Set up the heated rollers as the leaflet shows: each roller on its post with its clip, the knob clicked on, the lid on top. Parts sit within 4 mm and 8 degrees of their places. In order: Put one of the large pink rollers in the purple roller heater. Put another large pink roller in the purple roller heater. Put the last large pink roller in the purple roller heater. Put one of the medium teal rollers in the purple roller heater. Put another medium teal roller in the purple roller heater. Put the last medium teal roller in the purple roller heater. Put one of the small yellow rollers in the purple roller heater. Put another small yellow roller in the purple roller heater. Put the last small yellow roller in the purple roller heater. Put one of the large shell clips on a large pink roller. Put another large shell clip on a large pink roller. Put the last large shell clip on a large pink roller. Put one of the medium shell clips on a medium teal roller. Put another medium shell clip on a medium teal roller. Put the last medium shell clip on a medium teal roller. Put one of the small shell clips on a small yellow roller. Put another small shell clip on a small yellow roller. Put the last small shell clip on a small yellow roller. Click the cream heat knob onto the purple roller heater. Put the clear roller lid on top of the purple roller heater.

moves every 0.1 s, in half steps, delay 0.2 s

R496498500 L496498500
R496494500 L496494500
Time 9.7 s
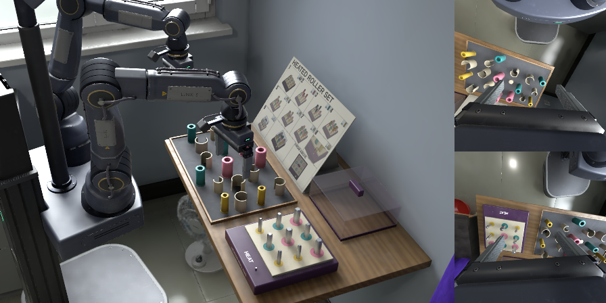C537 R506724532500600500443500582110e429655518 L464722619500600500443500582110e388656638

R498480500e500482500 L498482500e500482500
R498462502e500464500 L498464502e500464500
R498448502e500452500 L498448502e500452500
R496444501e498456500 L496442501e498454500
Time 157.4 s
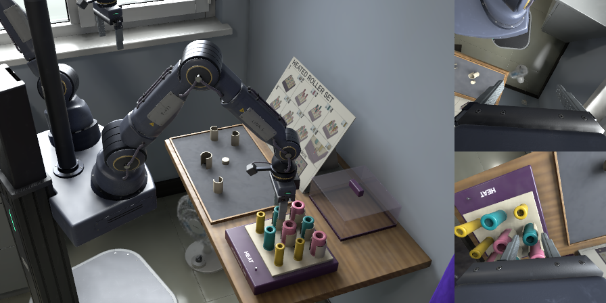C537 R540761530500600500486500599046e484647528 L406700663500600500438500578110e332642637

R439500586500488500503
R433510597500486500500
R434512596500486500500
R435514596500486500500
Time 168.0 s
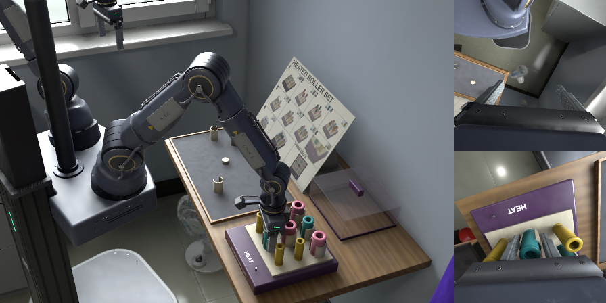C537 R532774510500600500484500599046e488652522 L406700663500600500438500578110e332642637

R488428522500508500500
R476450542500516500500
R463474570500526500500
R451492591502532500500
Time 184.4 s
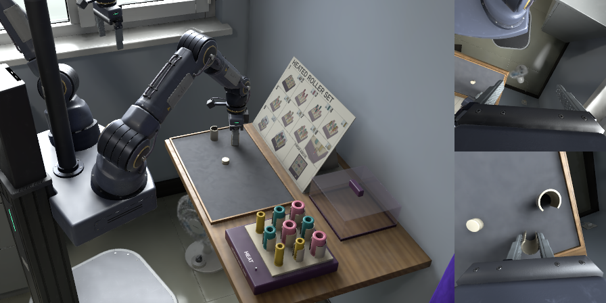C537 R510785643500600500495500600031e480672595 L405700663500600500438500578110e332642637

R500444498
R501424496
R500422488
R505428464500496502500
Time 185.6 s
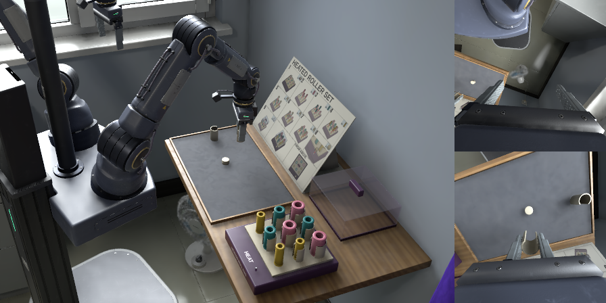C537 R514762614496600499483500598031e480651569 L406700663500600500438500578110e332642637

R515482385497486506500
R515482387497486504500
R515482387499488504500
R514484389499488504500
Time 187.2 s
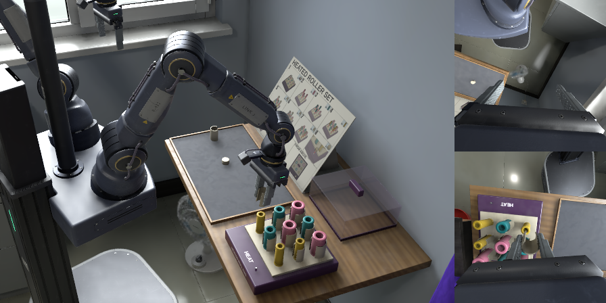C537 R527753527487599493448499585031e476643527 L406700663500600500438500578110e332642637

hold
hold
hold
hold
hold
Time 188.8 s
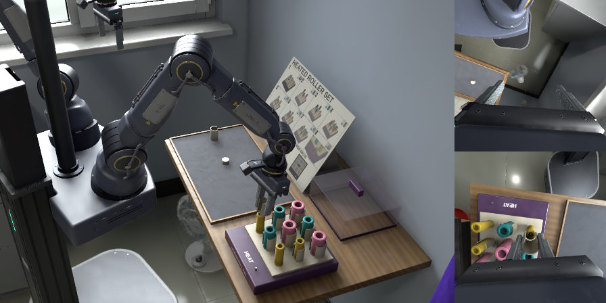C537 R527759525486599491446500584031e480645527 L406700663500600500438500578110e332642637

R496542499512500482500
R496556499508500487500
R498562500
R498550500
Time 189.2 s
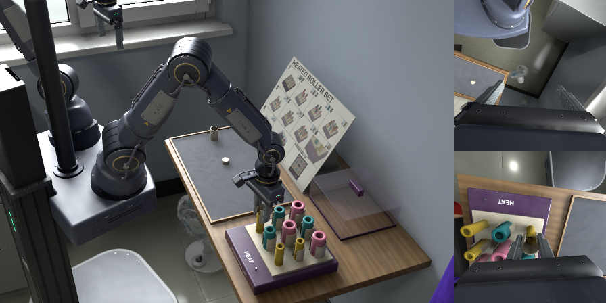C537 R527765525497600498446500584031e480645525 L406700663500600500438500578110e332642637

R500526500
R498508500
hold
hold
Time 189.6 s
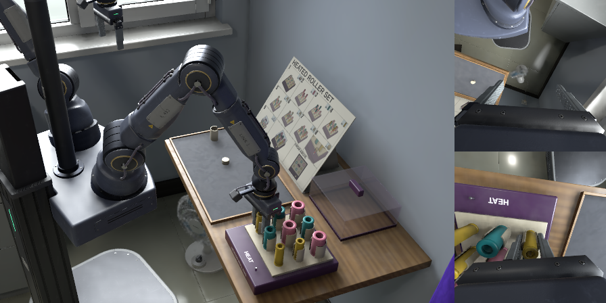C537 R527775525499600500446500584031e486650525 L406700663500600500438500578110e332642637

R498502500500500502510
R498502500500500502508
R498502500500500500500
hold
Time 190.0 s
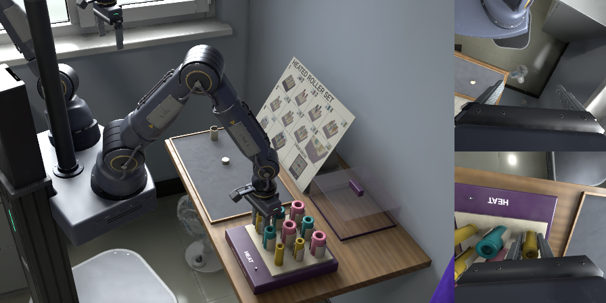C537 R527775525499600500446500584031e486650525 L406700663500600500438500578110e332642637

hold
hold
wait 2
R498470498
R498442500
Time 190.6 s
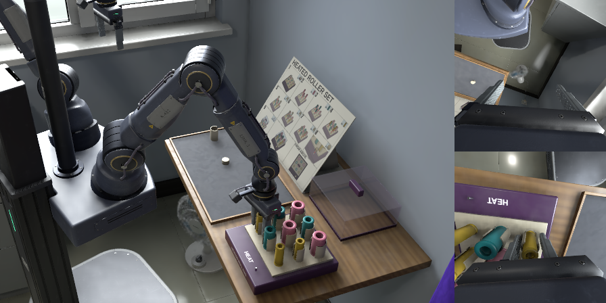C537 R527776525499600500446500584039e487650525 L406700663500600500438500578110e332642637

R498418500
R495416505500496500500
R492426523500486500500
R485450550500472502500
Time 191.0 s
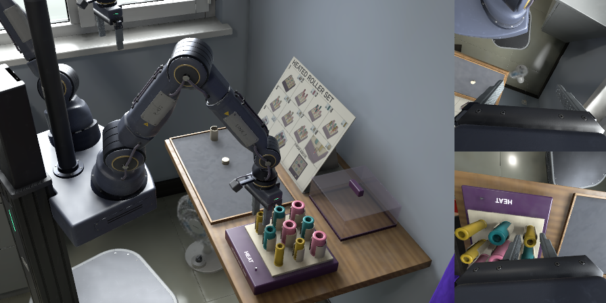C537 R527764525500600500446500584039e480645524 L406700663500600500438500578110e332642637

R477478581500454502500
R471496600500442500500
R467506610500438500500
R467508610500438500503
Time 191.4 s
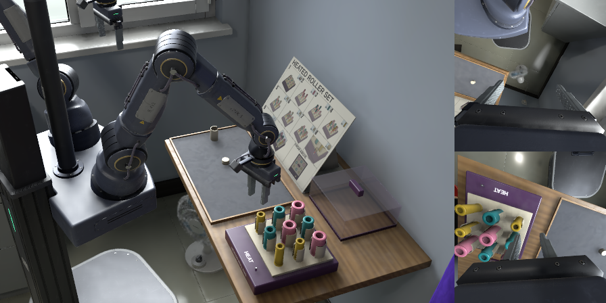C537 R523756537499600499427500569039e471640524 L406700663500600500438500578110e332642637

R469510612502436500500
R467510610502436500500
R467510612502436500500
R470510608500438500500
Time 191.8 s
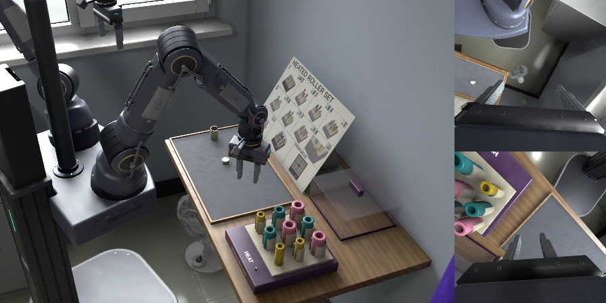C537 R517757560500600499405500530039e473641529 L406700663500600500438500578110e332642637

R469510612500436500500
R469510612502436500500
R468510606502438500500
R468510608502438500503
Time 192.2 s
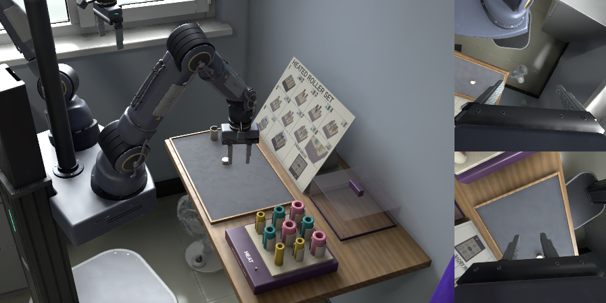C537 R511760583500600499401499485042e479643539 L406700663500600500438500578110e332642637

R468510608502438498500
R470508608502438500500
R470508608500438500500
R470510608500438500500
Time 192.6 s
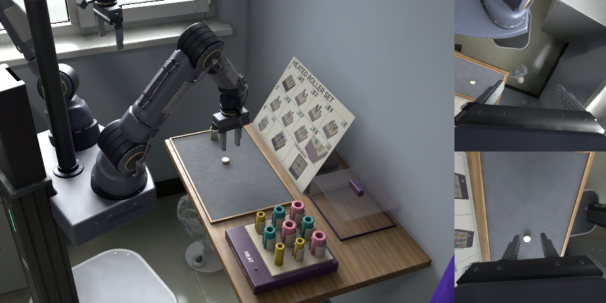C537 R505762605500600500418500443042e484648551 L406700663500600500438500578110e332642637

R468510608502436500500
R468510606502438500500
R470512608502438498500
R471516602502440498500
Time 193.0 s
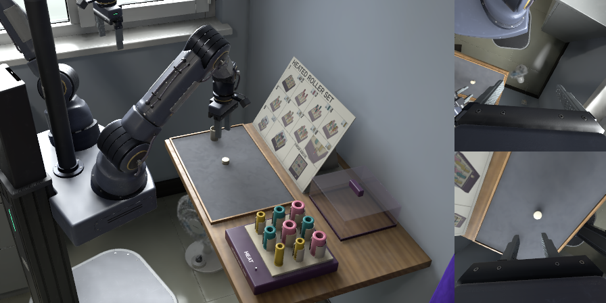C537 R498764628499600499451499413045e488656566 L406700663500600500438500578110e332642637

R476526585502450500500
R480536563500462500500
R490534535500480500500
R495522513502492500500
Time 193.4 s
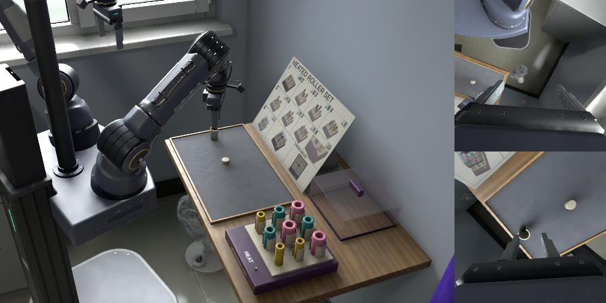C537 R493769648500600499488499401045e489666580 L405700663500600500438500578110e332642637

hold
hold
hold
hold
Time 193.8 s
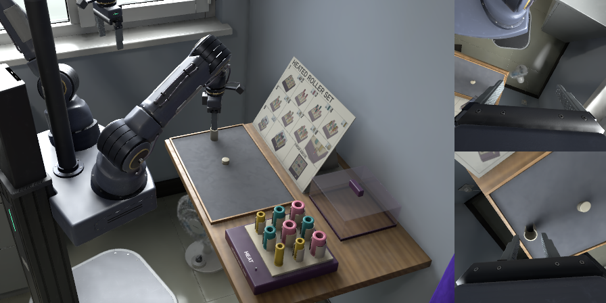C537 R492773651500600500494500400045e490672585 L405700663500600500438500578110e332642637

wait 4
R499520496
R499542496
R498556498
R500550500500500498500
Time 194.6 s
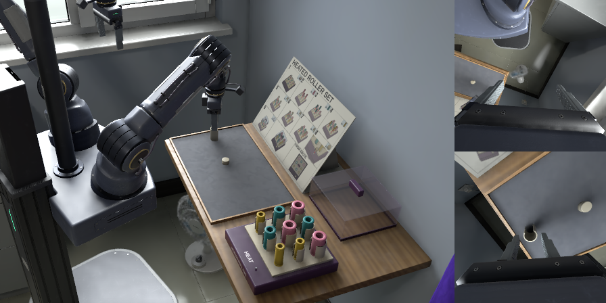C537 R492776651500600500494500400045e490672585 L405700663500600500438500578110e332642637

R500536498
R498518498500500500478
R498506498
hold
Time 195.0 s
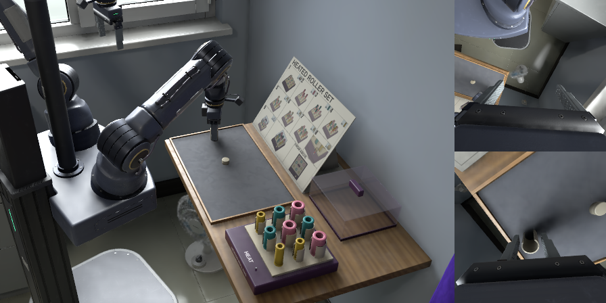C537 R492785651500600500494500400045e490678589 L405700663500600500438500578110e332642637

hold
hold
hold
hold
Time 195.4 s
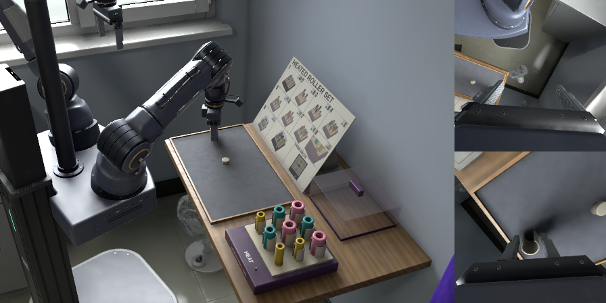C537 R492786651500600499494499400045e491678589 L405700663500600500438500578110e332642637

hold
hold
R500474498
R501446494500502498500
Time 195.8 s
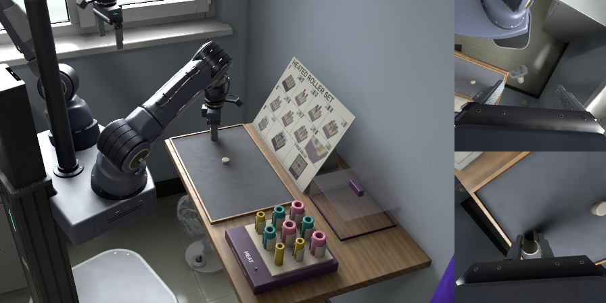C537 R492785651500600499494499400031e491678589 L405700663500600500438500578110e332642637

R506426477502512498500
R513428454500524498500
R524438425500538500500
R528454405498548500500
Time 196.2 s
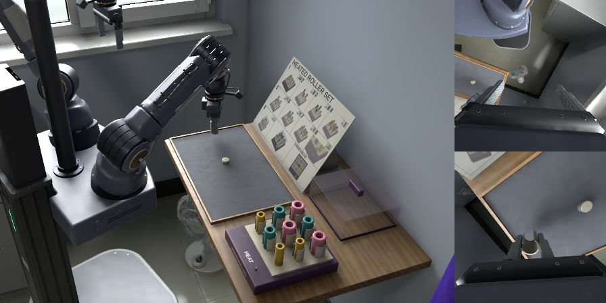C537 R492777649501600500491500400031e490672586 L405700663500600500438500578110e332642637

R532470392498556498500
R532478392498556498500
R535482388496558497500
R533484388496558497500
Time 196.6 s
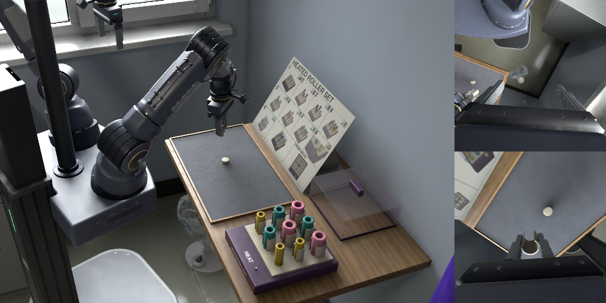C537 R499766629502600499455500411031e489659571 L406700663500600500438500578110e332642637

R533486388496558497500
R531486390496558497500
R533484388496560499500
R533484388496558499500
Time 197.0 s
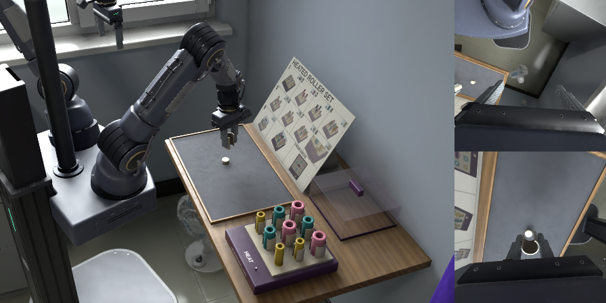C537 R506763606503600497423500436031e486651557 L406700663500600500438500578110e332642637

R533486390498558500500
R531486390496556499500
R530486392496556499500
R530484392496556499500
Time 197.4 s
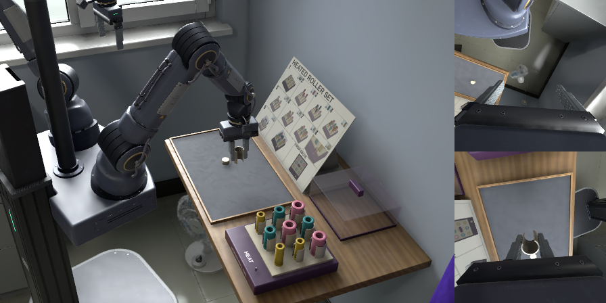C537 R512761587502600494405500468031e482645545 L406700663500600500438500578110e332642637

R531484388496560499500
R531484390496558499500
R531486390496558501500
R530486392496558501500
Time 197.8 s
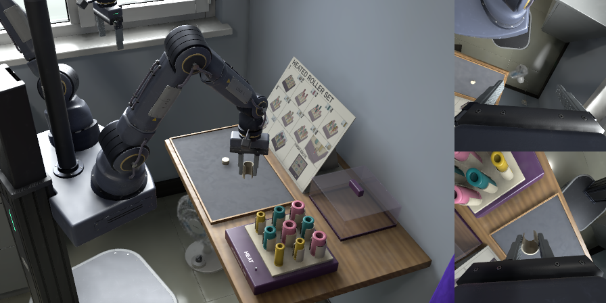C537 R519758561499600491401500515031e478642535 L406700663500600500438500578110e332642637

R529484389496558501500
R530484392498556500500
R530484392498556502500
R530486392498558502500
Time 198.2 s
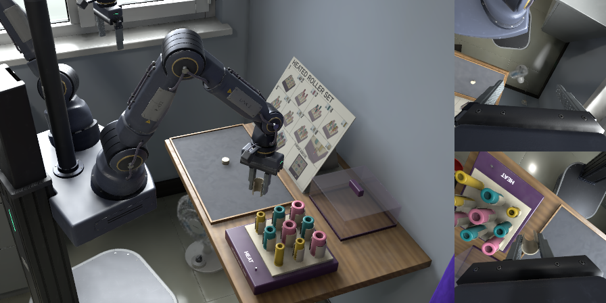C537 R525755539494599491415500553031e475642528 L406700663500600500438500578110e332642637

R530486392497558504500
R530486394497558504500
R530486392498558502500
R527492399498554502500
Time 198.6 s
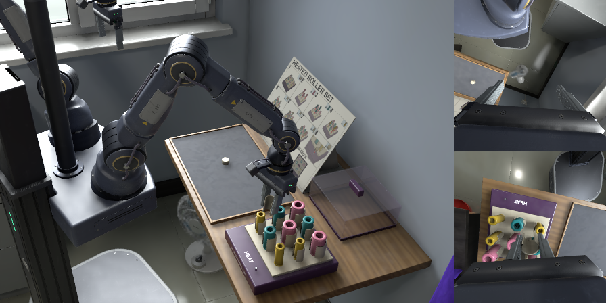C537 R532752517488599493444499583031e477644525 L406700663500600500438500578110e332642637

R522506415498546502500
R518522436498536502500
R509524463498520500500
R503518484
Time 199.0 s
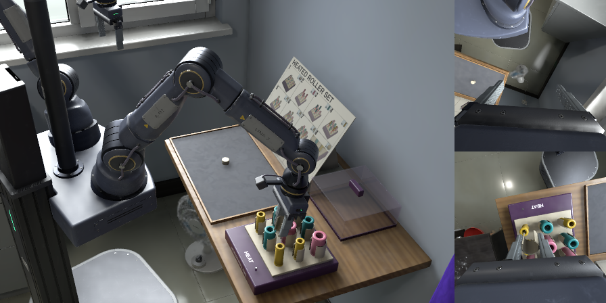C537 R538752498485599497477500597031e484649521 L406700663500600500438500578110e332642637

R498508498
R498502502500500500500
hold
hold
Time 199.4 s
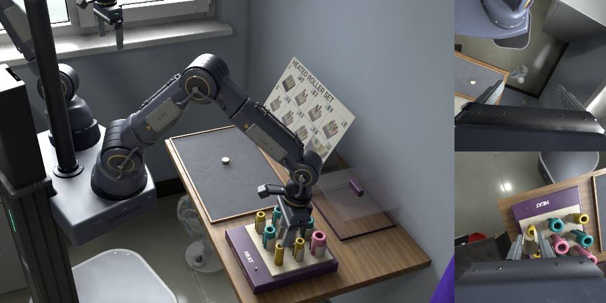C537 R539755495485599497483500598031e488653520 L406700663500600500438500578110e332642637

hold
hold
R498498502
R497498504
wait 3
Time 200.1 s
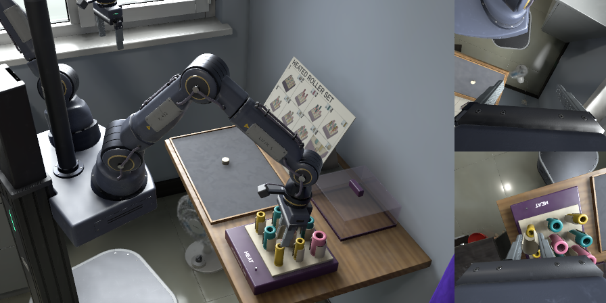C537 R539755495484599497483500598031e488652520 L406700663500600500438500578110e332642637

R496506499
R496514499
R496518501
R496516501
R496518499501500492500
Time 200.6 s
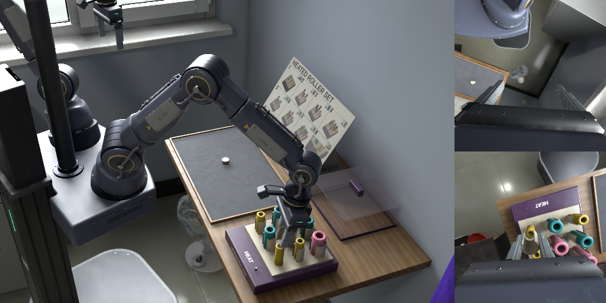C537 R538757495484599497483500598031e489653520 L406700663500600500438500578110e332642637

R494522499503500484500
R496530499504500478500
R496542499504500478500
R498554500503500486500
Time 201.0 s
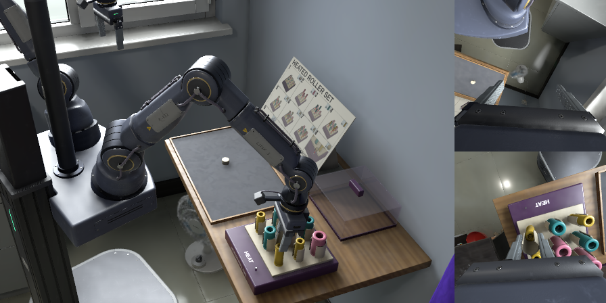C537 R538761495489599498483500598031e488653520 L406700663500600500438500578110e332642637

R498562500
R498548500
R498530500
hold
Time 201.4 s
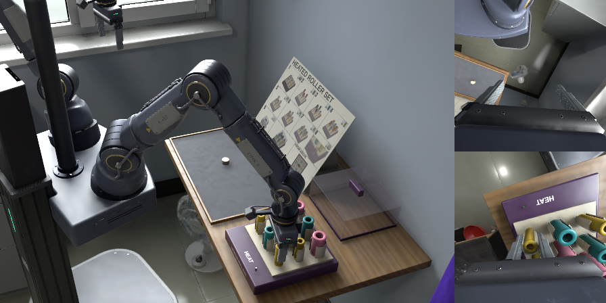C537 R538772495499600500483500598031e490655517 L406700663500600500438500578110e332642637

R498502500
hold
hold
R498502500500500500510
R498502500500500500508
